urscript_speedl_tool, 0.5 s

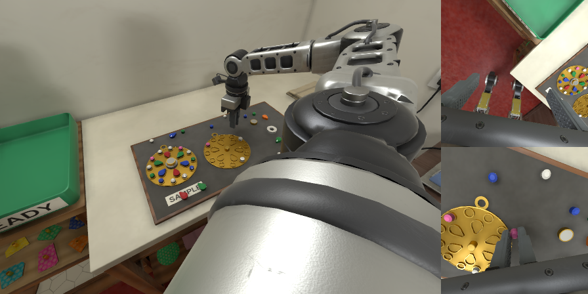R 49 413 534, 0 100 1, 50 -1 87, 12. L -360 163 141, 0 100 0, 50 0 87, 110. Base. Head -60 45. Camera 1252, 0 71 71, 100 0 0

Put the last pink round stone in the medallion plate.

speedl(in_tool([-0.008, -0.041, 0.020, 0.00, 0.00, 0.00]), a=5) # right
rq_move(254) # right
speedl(in_tool([0.000, 0.000, 0.000, 0.00, 0.00, 0.00]), a=5) # left
rq_move(0) # left
set_base([0.000, 0.000, 0.000])
set_head([0.00, 0.00])
